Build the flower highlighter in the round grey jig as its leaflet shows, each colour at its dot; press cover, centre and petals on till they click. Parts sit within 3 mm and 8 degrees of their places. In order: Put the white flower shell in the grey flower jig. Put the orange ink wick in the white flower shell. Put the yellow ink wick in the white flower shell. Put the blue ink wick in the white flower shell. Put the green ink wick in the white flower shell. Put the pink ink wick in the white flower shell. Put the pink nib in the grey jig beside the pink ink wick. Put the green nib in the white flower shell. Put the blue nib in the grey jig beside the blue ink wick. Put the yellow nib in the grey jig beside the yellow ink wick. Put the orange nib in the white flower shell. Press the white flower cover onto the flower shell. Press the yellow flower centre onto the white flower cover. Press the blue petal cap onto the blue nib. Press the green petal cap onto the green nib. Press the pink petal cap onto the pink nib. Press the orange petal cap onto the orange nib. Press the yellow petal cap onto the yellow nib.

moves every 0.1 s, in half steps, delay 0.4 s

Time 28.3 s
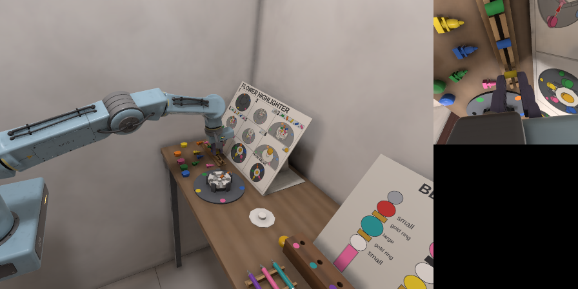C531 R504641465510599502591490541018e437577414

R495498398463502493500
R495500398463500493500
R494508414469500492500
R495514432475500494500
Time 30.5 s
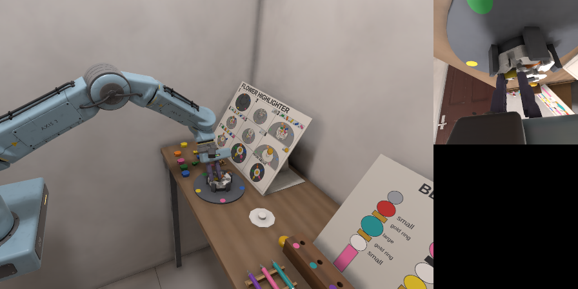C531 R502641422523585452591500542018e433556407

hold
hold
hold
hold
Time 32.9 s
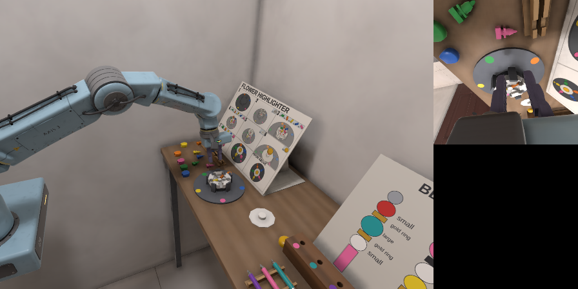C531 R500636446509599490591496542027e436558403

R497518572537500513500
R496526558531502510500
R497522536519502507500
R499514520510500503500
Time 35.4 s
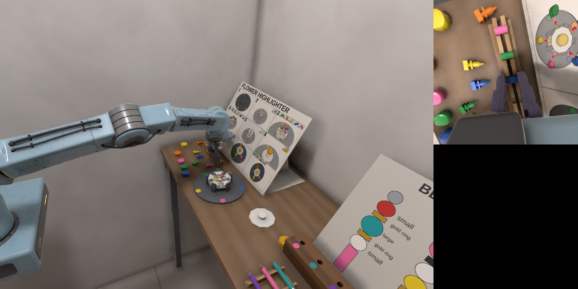C531 R499644478490589544592491539018e443581403

R522488392504536506500
R522494392506536506500
R522500392506536506500
R520502390507534508500
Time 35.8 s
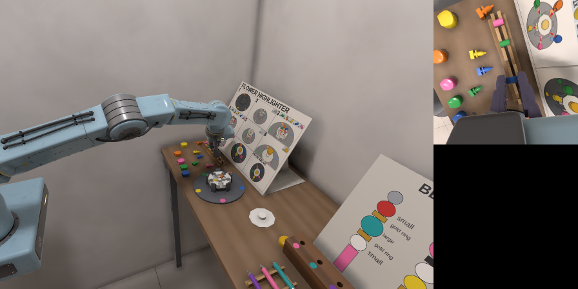C531 R501636469494589545595492530018e444571394

R519508404507530508500
R516512423506524506500
R510514449504516504500
R504512474502508502500
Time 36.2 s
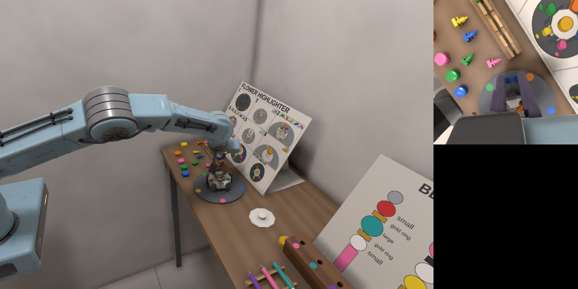C531 R506635445504587550600495502018e445560372

hold
hold
R500500500
hold
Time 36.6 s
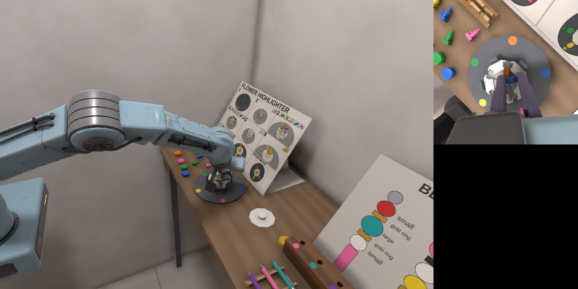C531 R509637428509585553599500483018e445558359

hold
R500504500
R502508502498500498500
R502510502
R500510502
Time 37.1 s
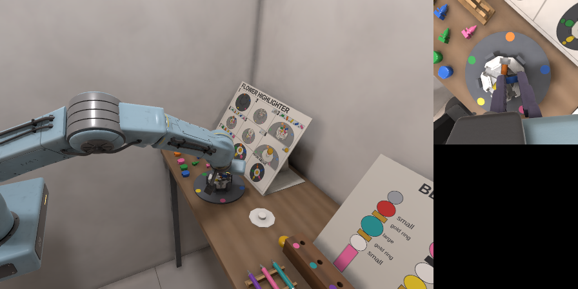C531 R510638427510584553598500482018e445558358

R500512498
R500512500
R500508500
R500504500500500500503
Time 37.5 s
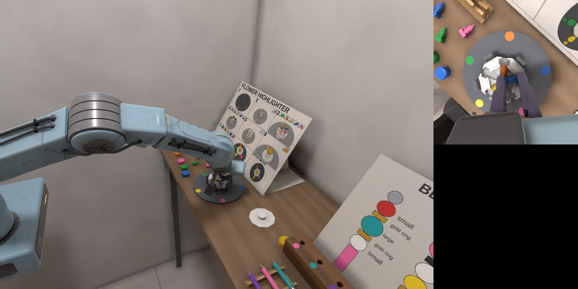C531 R510639427510585552598499482018e445559359

R500502500
hold
hold
hold
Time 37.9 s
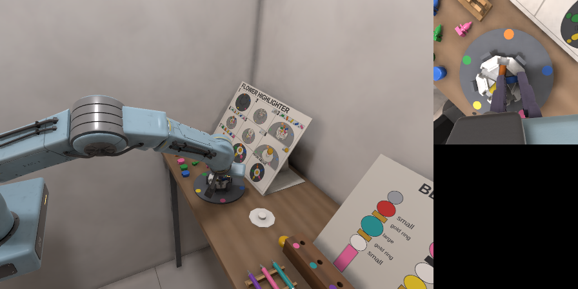C531 R510642427511585552598499482018e446560359

hold
R496502500
R494502500
hold
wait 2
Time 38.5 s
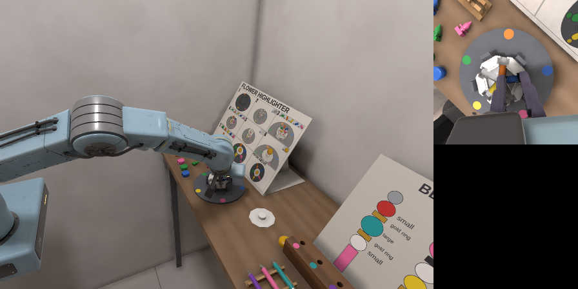C531 R510642427511585552598499482021e446560359

R502500500
hold
R500496502
R500488502
R498480502
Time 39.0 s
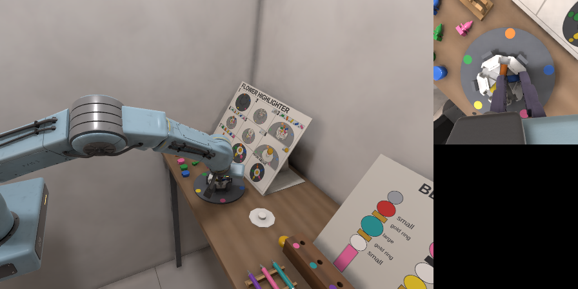C531 R509642427511585552598499482021e446560359

R497476514500496500500
R492478533498490498500
R486488561496482496500
R480496586494476496506
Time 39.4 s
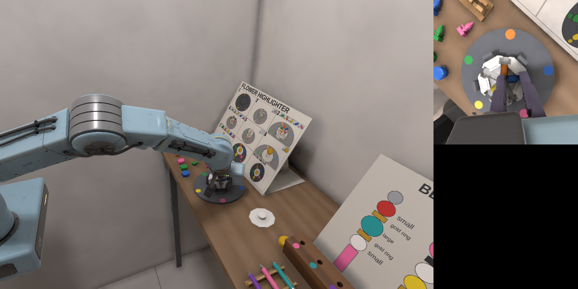C531 R509641427510585552598499482021e446559359

R475500602492472495500
R474500606494470494500
R474500606496470494500
R475502604496470496500
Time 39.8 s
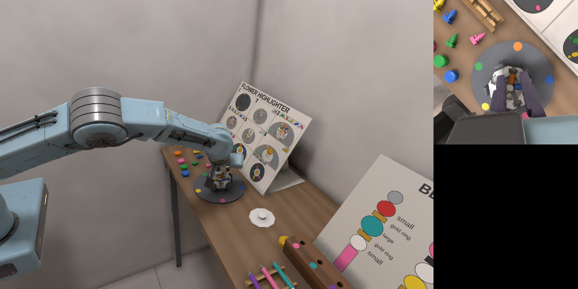C531 R507636435508586551599497489021e445558364

R474502606496470496500
R475508602496472496500
R478518590498474496500
R483524571498478496500
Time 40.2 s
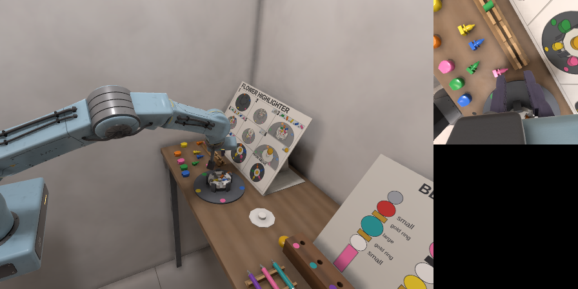C531 R501636460499588547599493515027e445565387

R489520545500486498500
R494512525
R498504506
R498502502500500500500
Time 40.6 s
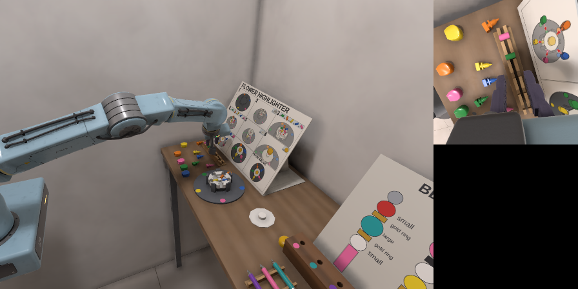C531 R496639481491589544593492535027e441578406

hold
hold
R502504500
R502508500
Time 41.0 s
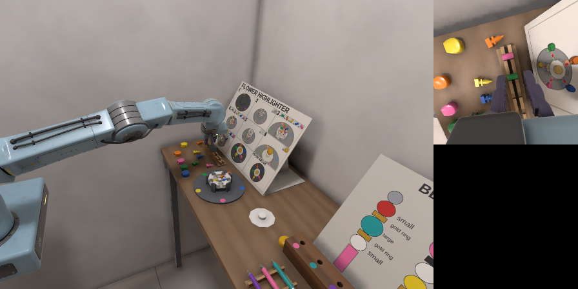C531 R494641486490590543592491539027e440582409

R500510500
R500510500
R500510500
R500510500
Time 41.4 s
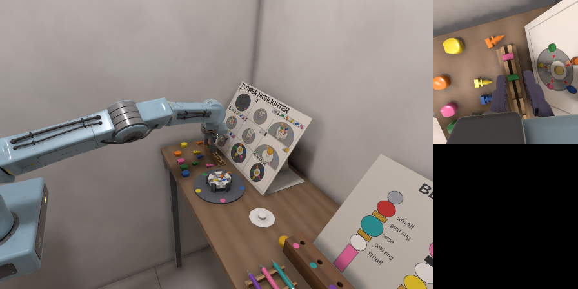C531 R495642486490590543591491539027e440582410

R502506500
R504504500500502500489
R502502502
hold
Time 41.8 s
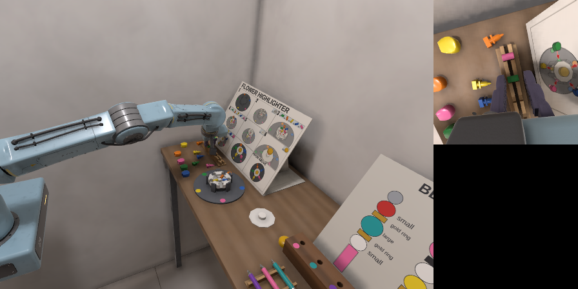C531 R495644486490590543591491539027e441583410

hold
hold
R500492500
R500480496500502500500
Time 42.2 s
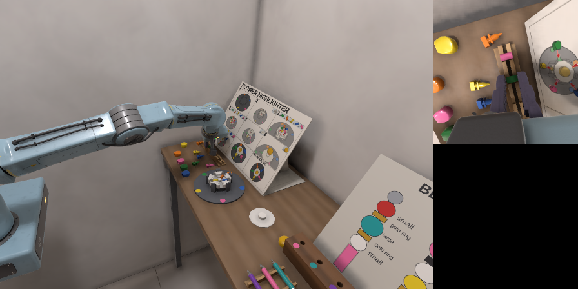C531 R495645486491590543592491538018e441585410

R503462480498512502500
R507452459494524504500
R511462435492540505500
R514480419490552505500
R515488405490560507500
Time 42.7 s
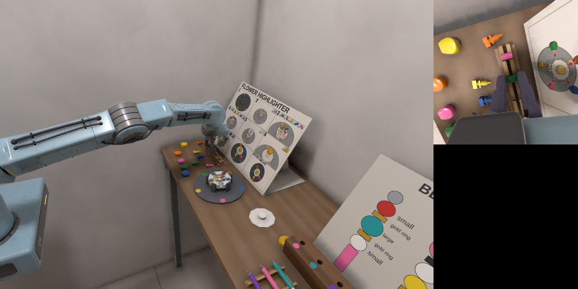C531 R495642485491590543593491537018e441583410

R516496395492568507500
R518498384494574504500
R518500384496576502500
R516502393500570502500
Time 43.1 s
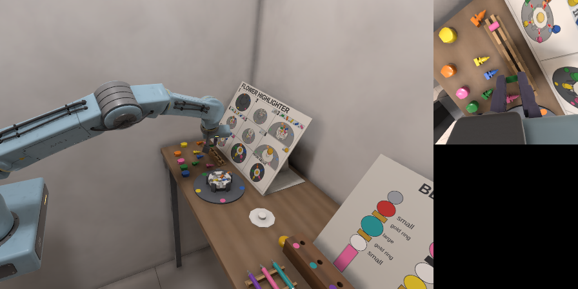C531 R498635467503592538600497499018e441561395

R515510405502562500500
R511514429502546500500
R505512462502526500500
R505508482500512500500
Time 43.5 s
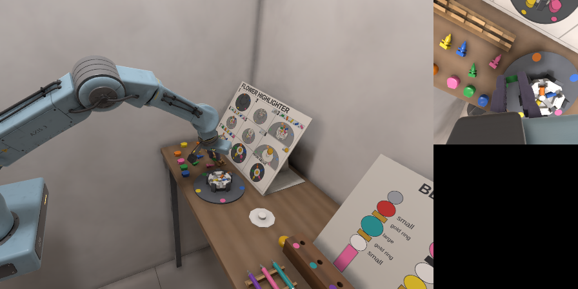C531 R502635445519593531587499451018e437548387

hold
R498502502
hold
hold
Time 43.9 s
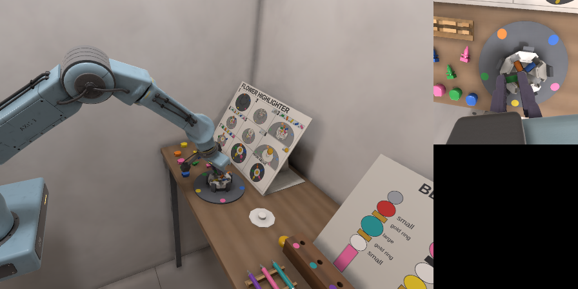C531 R504637432527593526569500427018e434542384

hold
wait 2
R500500502
hold
hold
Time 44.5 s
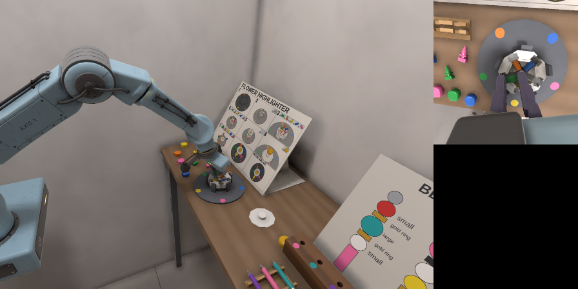C531 R504638432527593526569500427018e434542384

hold
R500504500
R500508500
R500512498
R500512500500500498500
R500512500
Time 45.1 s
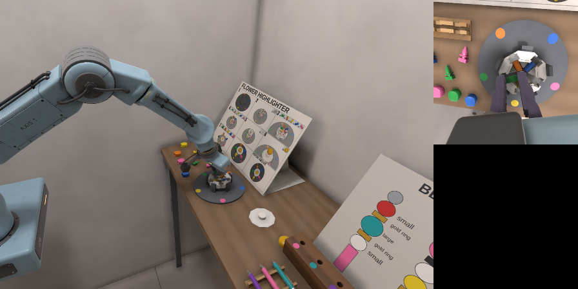C531 R504638432527593526569500427018e434543385

R500510500
R502508500
R500506500500500500503
hold
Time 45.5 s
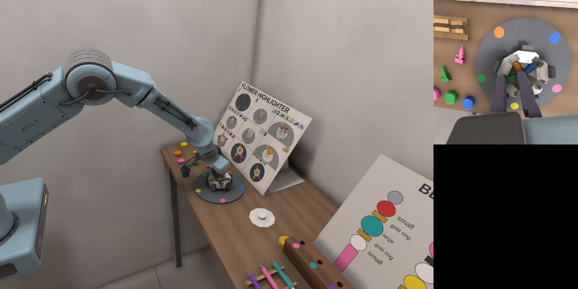C531 R504640432528593526569499427018e435544385

hold
hold
R500498500
R500494500
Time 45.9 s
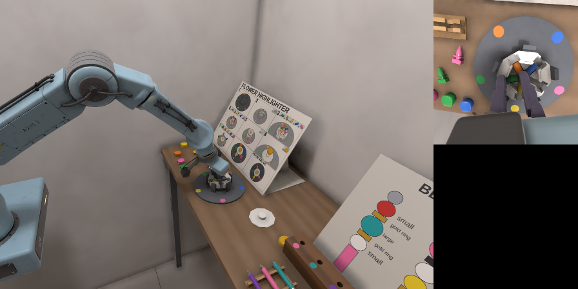C531 R504642432528593526569499427021e435544385

R500488500
R500482504500498500500
R497478518498490500500
R493478537498480500500
R487486567498464500500
R483496591496448500506
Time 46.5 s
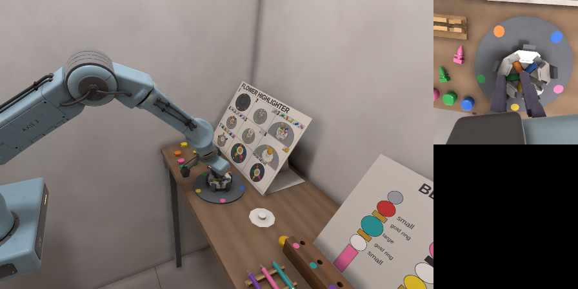C531 R504640432528593526569499428021e434543385

R480502606498442500500
R478500610500438498500
R478500610502438496500
R476502610506438496500
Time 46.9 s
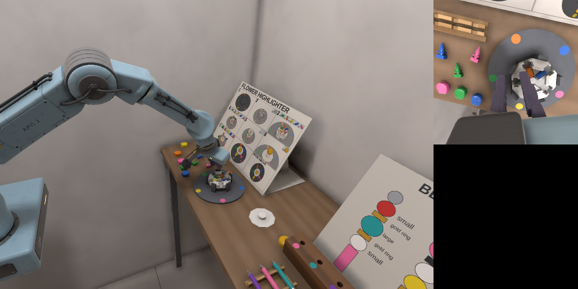C531 R502636441524593529580498440021e435544387

R478504608508440495500
R480506606510440493500
R481516596510448493500
R484526577510458493500
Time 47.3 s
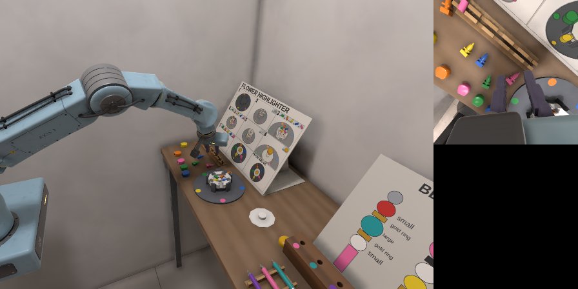C531 R497636464510593535598496482027e438556395

R489522549508474495500
R496512524504486498500
R501504508
hold
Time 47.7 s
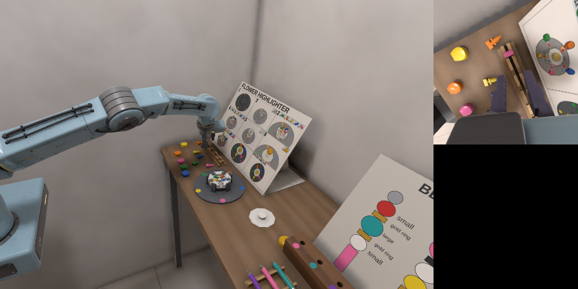C531 R492638487496591542596492526027e439574408

hold
hold
R500504502
R498508502502500498500
